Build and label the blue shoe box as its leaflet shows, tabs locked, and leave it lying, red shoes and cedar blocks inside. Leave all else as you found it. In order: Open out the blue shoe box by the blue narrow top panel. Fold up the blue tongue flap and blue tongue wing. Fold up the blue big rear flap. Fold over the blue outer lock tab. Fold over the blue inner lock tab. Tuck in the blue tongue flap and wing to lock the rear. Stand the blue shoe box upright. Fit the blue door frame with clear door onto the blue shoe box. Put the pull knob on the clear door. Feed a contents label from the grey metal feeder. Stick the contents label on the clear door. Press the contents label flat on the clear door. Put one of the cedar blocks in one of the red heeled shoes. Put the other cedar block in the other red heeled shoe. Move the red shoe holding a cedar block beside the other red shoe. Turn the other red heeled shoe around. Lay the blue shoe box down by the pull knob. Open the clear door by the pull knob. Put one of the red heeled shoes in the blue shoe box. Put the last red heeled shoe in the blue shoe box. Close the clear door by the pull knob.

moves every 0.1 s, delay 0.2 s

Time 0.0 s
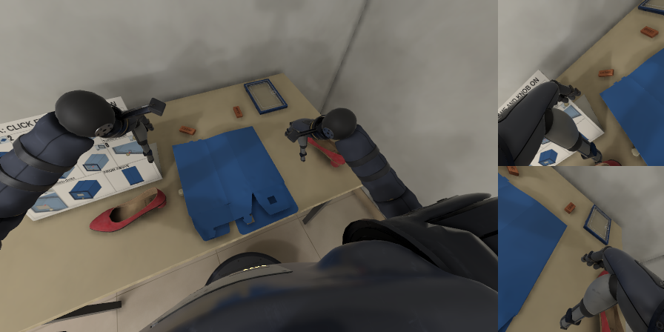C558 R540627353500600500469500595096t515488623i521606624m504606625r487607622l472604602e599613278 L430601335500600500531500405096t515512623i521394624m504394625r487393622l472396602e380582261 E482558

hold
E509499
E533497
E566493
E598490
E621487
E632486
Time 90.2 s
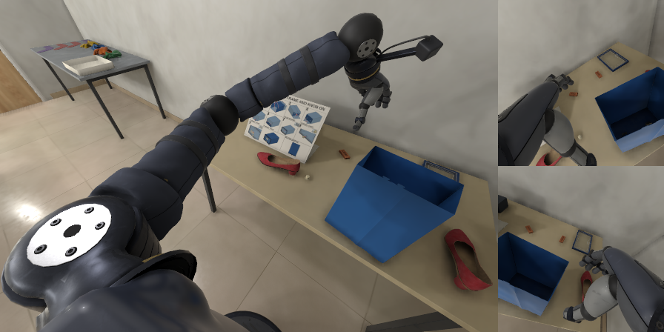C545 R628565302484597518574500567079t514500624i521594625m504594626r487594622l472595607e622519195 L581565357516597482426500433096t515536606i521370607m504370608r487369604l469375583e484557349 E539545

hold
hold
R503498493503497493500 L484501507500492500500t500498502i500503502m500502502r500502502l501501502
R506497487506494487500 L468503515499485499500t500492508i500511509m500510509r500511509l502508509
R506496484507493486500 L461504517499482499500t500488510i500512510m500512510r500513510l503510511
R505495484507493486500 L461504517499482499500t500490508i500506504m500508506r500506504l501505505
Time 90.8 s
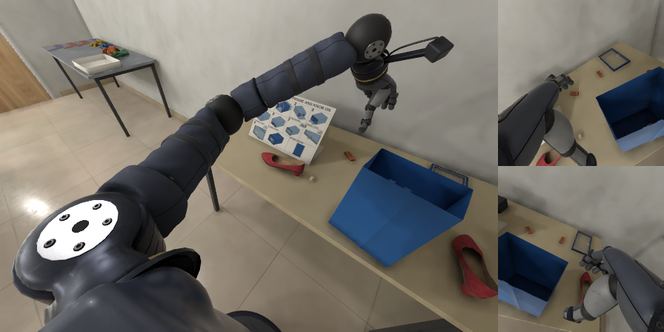C545 R630565299488597520574496568079t515500624i521594625m504594626r487594622l472595607e621520191 L581566357517597483428500430096t515536606i521371608m504370608r487369605l469375583e483557350 E540545

R506496485508493486500 L463504518499482499500t500493504i500505503m500505503r500505503l500503503
R508498485509493487500 L464505518498482500500t500496502i500506502m500502500
R508498485509493487500 L464504518499482500500t500506496i500502502m500502502r500502502
R507497485509493487500 L463504517499483499500t500502498m500501501e470499501
R507497485510493488500 L462504517499483499500t501500500e471499500
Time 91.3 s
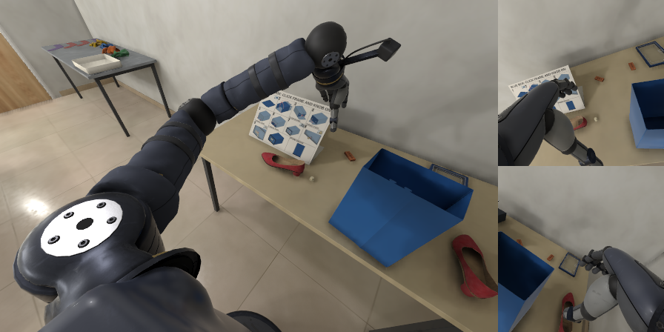C545 R635563291510594534559467574079t515500624i521594625m504594626r487594622l472595607e622529175 L560568367524596488457499410096t515523617i521384617m504382618r487382614l472386595e466561353 E540545

R507498484510493488500 L462504517499482499500t500497502
R508498484510493489500 L463504517499482499500t500491504i500506502m500504501
R508498486510494490500 L464504517500482499500t500501500i499500500m500500501
R504499491507496494500 L464505517500482499500t500501500i500499499m500499500
L464504517500482499500
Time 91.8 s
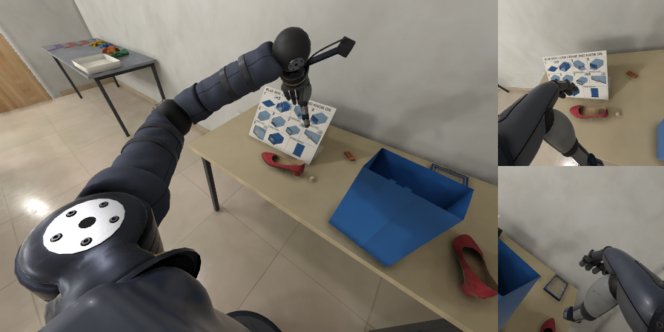C545 R640561283525581553538442572079t515500624i521594625m504594626r487594622l472595607e619542160 L540570377530595495489499401096t515522617i521385619m504384619r487382615l472386595e451561352 E540545

L463504518499482499500
L463505518499483499500
L464505517500483499500e478497494
L464504517500482499500
L464503517500482499500
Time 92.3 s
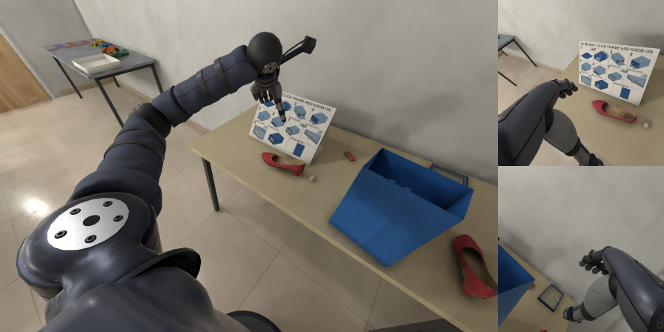C545 R641560281527576559532435569079t515500624i521594625m504594626r487594622l472595607e617546156 L520572387532595505524498403096t515523617i521384618m504383619r487382615l472386595e438562350 E540545

L463504517500482499500
L464505517501482499500
L464505517501482499500
L464504517500482499500
L464504517500482499500
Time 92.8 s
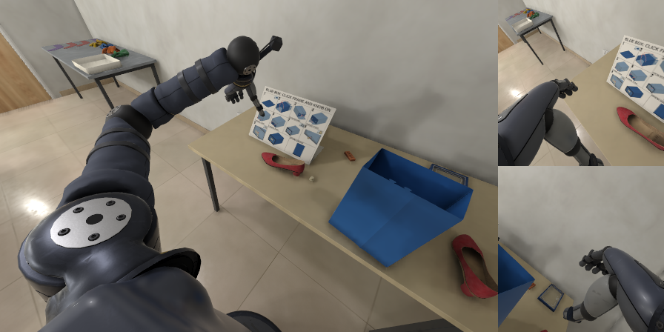C545 R641560281527576559532436569079t515500624i521594625m504594626r487594622l472595607e617546156 L499575397531594517555497417096t515523617i521384618m504383619r487382615l472386595e428562346 E540545

L464504517501482500500e489496495
L464504517501482500500
L464504517501482499500
L465504517501482499500
L465504517501482499500
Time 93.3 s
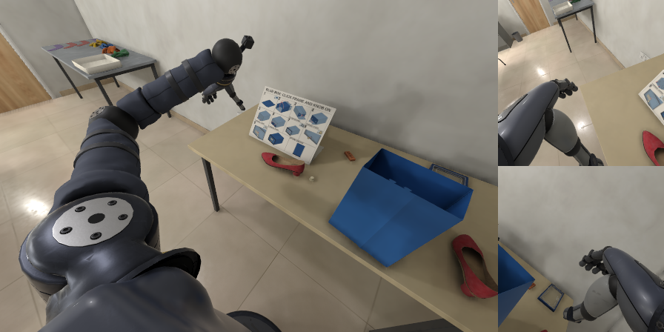C545 R641560281527576559532435569079t515500624i521594625m504594626r487594622l472595607e617546156 L479577407525593527580496440096t515523617i521384618m504383619r487382615l472386595e421561343 E540545

L465505517501482499500
L464504517501482500500
L464504517502482500500
L465504518502482500500
L465504518501482500500
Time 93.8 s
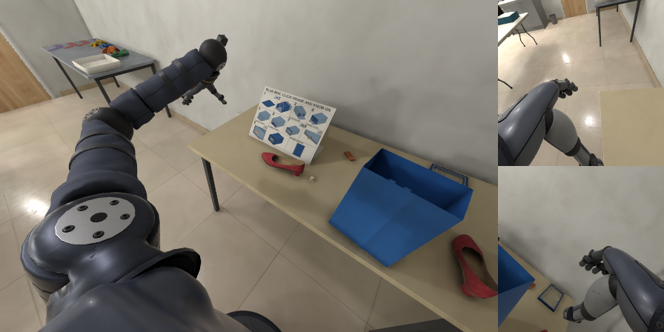C545 R641560281527576559532436569079t515500624i521594625m504594626r487594622l472595607e617546156 L459580417515592536596495471096t515523617i521384618m504383619r487382615l472386595e419561342 E540545

L466504517501482499500e505496503
L465504517502482500500e507496504
L465504518502482500500
L465504518502483500500
L465504518502482500500
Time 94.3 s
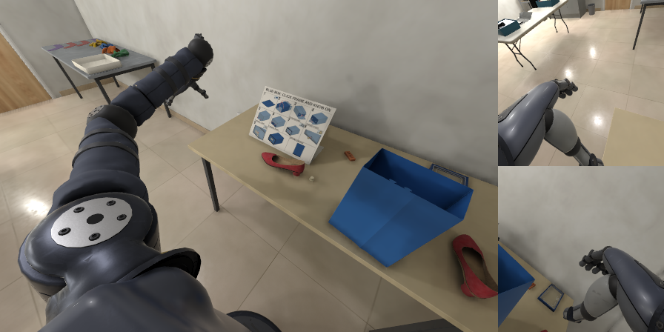C545 R641560281527576559532436569079t515500624i521594625m504594626r487594622l472595607e617546156 L439582427503591541600495505096t515523617i521384618m504383619r487382615l472386595e422560343 E540545

L468504517502483500500
L481502510501490501500
L494500503
hold
hold
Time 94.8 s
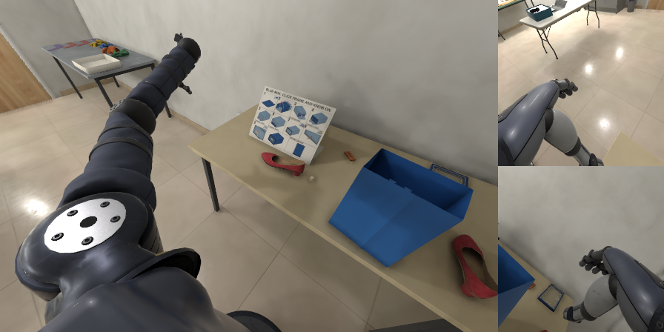C545 R641560281527576558532436569079t515500624i521594625m504594626r487594622l472595607e617546156 L422584436491590542594494534096t515523617i521384618m504383619r487382615l472386595e432559348 E540545

R500500500
hold
B504500500
B515500502
B531500503
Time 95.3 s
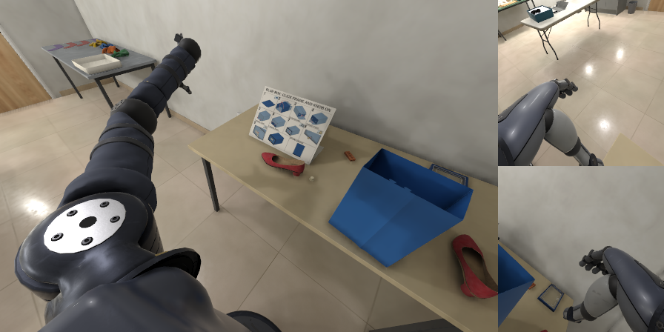C545 R641561281527576558532436569079t515500624i521594625m504594626r487594622l472595607e617546156 L422584436490590543594495534096t515523617i521384618m504383619r487382615l472386595e432559348 E540545

B544500505
B552500506
B554500506
B550500505
B539500505
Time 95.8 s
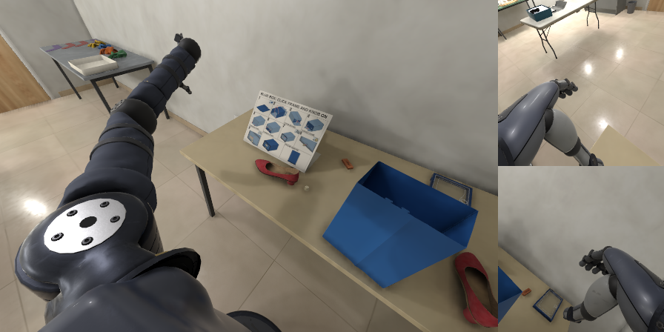C545 R641561281527577558533436569079t515500624i521594625m504594626r487594622l472595607e614546153 L421584436490590543594495533096t515523617i521384618m504383619r487382615l472386595e430559345 E540545

B525500503
B510500501
L497498496 B503500496
B503500488
B507500479
